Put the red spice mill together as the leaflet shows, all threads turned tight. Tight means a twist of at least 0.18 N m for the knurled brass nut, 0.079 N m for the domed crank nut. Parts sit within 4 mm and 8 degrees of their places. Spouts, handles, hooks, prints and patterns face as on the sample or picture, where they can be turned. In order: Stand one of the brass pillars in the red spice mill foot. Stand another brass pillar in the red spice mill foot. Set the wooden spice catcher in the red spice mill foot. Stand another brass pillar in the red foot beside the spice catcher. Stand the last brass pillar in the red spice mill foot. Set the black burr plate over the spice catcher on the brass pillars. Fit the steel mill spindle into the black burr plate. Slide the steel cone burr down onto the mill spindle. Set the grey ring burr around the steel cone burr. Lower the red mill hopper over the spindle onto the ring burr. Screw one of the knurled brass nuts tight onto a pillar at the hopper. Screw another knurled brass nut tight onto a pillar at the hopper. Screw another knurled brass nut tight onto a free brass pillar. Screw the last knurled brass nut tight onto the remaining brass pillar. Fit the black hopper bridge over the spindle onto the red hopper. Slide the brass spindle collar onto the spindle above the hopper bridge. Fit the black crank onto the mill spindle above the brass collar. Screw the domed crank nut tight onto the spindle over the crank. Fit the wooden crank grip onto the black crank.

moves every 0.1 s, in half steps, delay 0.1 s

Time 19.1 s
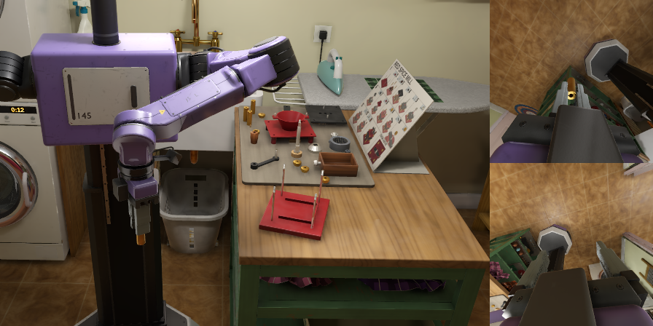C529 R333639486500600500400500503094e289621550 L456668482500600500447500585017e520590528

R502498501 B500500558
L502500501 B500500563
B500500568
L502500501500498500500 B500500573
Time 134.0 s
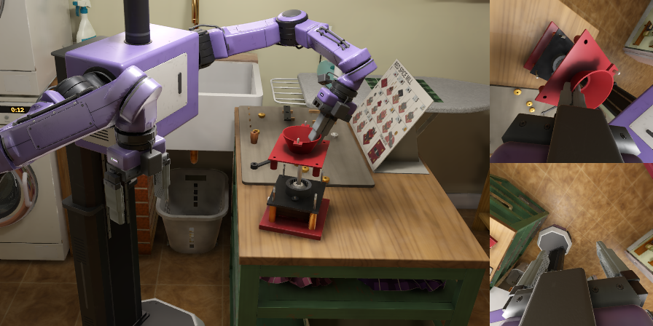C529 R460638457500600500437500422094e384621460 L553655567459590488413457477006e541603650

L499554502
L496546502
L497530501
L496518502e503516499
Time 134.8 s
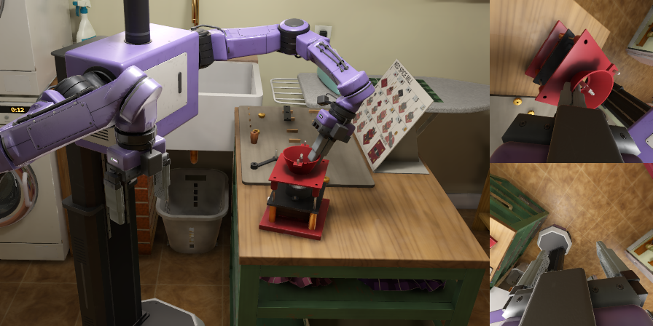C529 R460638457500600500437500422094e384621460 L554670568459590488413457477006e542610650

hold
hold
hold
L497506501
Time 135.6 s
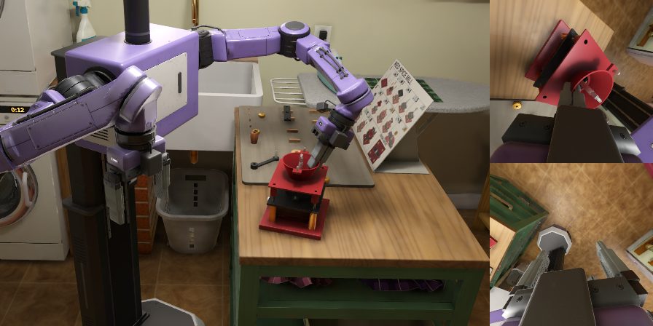C529 R460638457500600500437500422094e384621460 L554676568459590488413457476006e542611650

L496524502
L497508501
hold
hold
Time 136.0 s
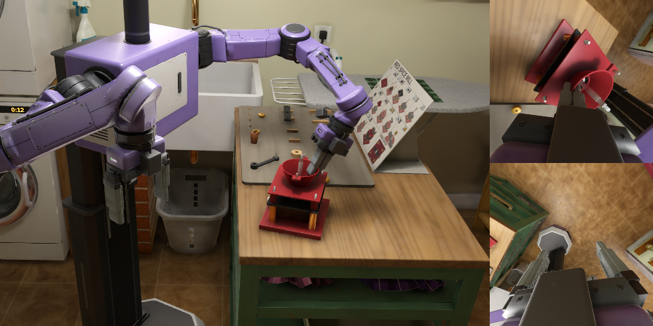C529 R459638457500600500437500422094e384621460 L554679567459590489413457476006e542613649

hold
L496508502500500500518
hold
hold
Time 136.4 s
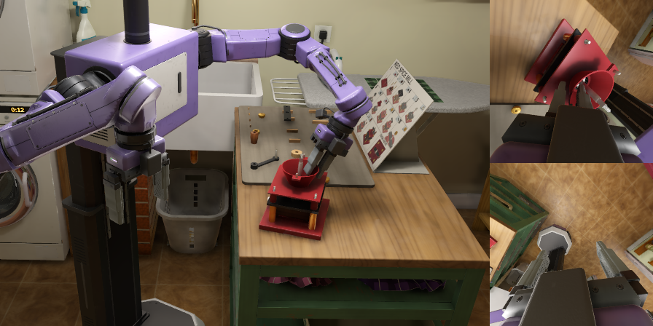C529 R459638457500600500437500422094e384621460 L553680568459591489413458476024e542613649

hold
L502498501
L506484502
L512468503e498496506
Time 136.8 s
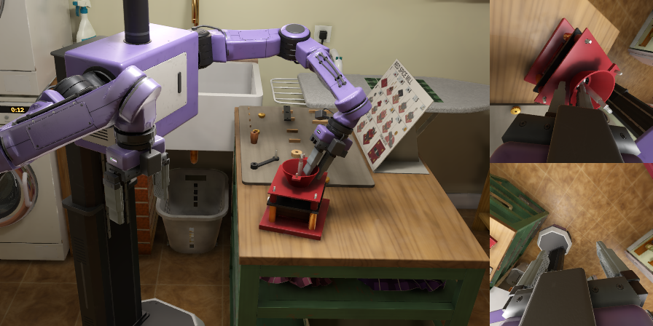C529 R459638457500600500437500422094e384621460 L553680568459590489413457476024e542613649

L520446506
L523438513500498500500
L528456541504490491500
L532486574509480480500
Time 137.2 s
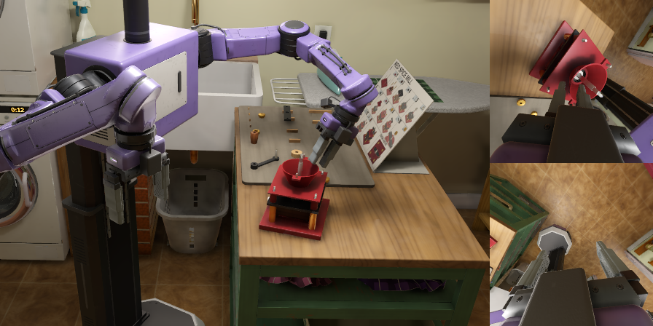C529 R459638457500600500437500422094e384621460 L557671569459591488413458476024e542611650

L537520609514472468500e467496599
L543540630516466462500e458508609
L545554641518464462500e452514603
L546556637520464463500e450518592
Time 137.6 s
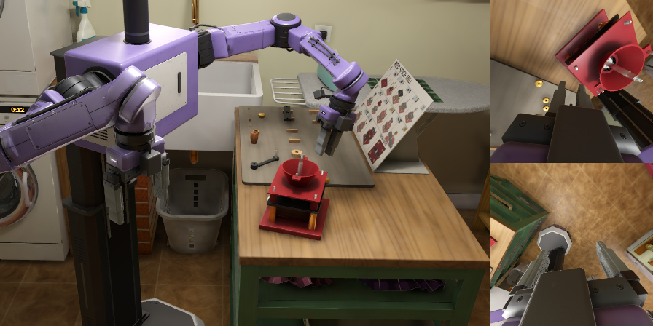C529 R459638457500600500438500422094e384621460 L564675589480598490413478456024e537609665

L536562611520470470500
L526570580515478478500
L514580543
L507584519503496495500
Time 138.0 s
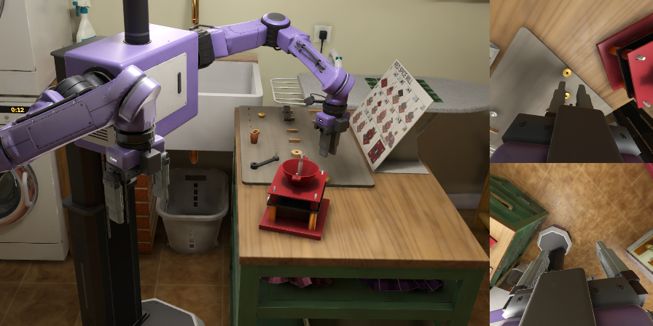C529 R459638457500600500437500422094e385621460 L570687609499600499420498440024e529613679

L502580504
L500568500501500498500
L500544500
L498522499
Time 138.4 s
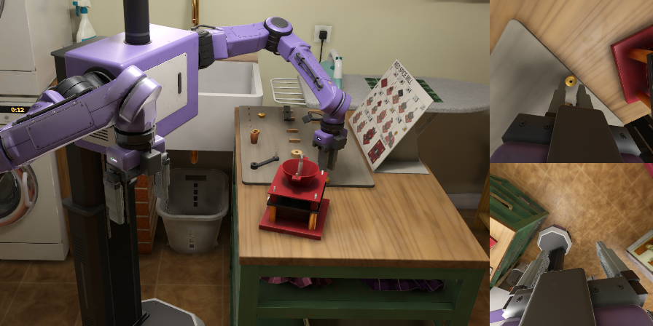C529 R459638457500600500437500422094e384621460 L571701610500600500420500439024e530616678

L498506499
hold
hold
hold
L500500500
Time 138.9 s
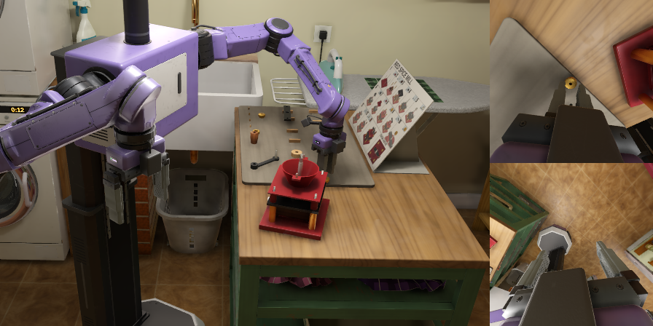C529 R459638457500600500437500422094e384621460 L571702610500600500420500439024e531617677

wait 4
L503500499
hold
hold
hold
L500500500500500500514
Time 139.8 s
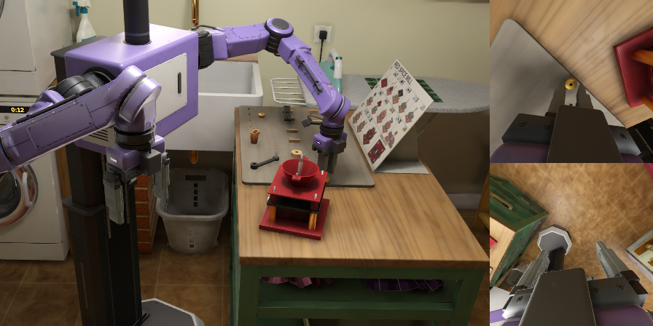C529 R459638457500600500437500422094e384621460 L571702610500600500420500440024e531617677

hold
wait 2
L500502500
L503512499e504510498
L506524499
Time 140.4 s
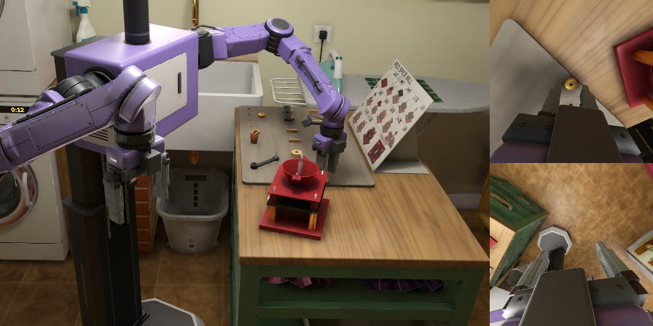C529 R459638457500600500437500422094e385621460 L571703610500600500420500440038e531617677

L504532501
L502532501
L500522500
hold
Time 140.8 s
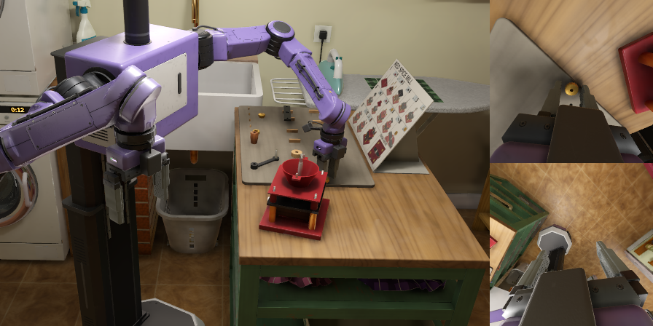C529 R459638457500600500437500422094e385621460 L572708610500600500420500440038e532619675

hold
hold
L500500500500500500462
hold
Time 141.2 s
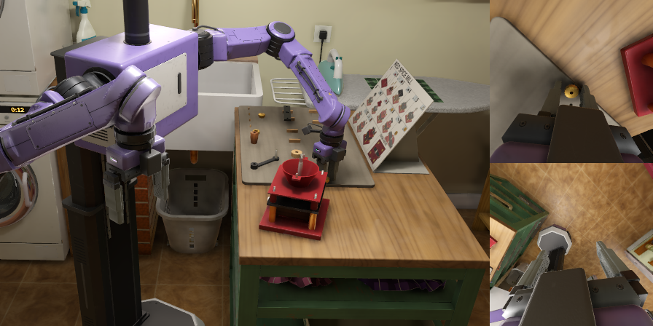C529 R459638457500600500437500422094e385621460 L572709609500600500420500440038e532619675

hold
hold
L500498500
L500484500
L500464500
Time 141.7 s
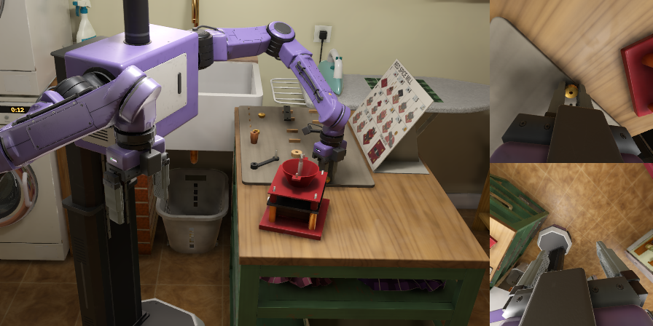C529 R459638457500600500437500422094e385621460 L572709609500600500420500440025e532619675

L500438500
L500420500
L498412499
L498410499e490484515
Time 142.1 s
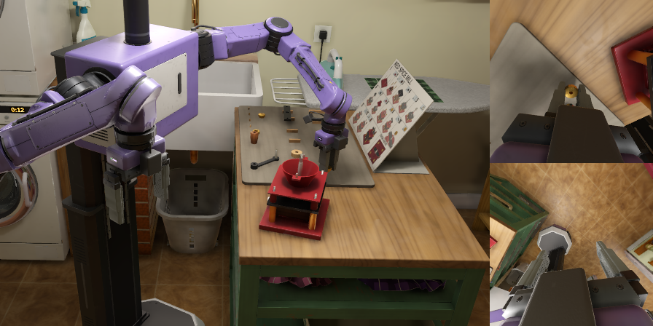C529 R459638457500600500437500422094e385621460 L572697609500600500420500439025e531616677

L500410500
L500410500
L497416493500494500500
L495422482502486501500
